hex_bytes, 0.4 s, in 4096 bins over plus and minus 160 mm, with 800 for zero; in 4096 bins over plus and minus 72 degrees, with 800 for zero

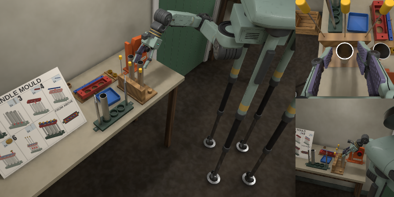R -26 827 1041, -43 78 -46, -73 0 69, 52. Base. Camera 1003, 1 73 69, 100 -1 0

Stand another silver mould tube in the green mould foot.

80580183D800800800912800800800
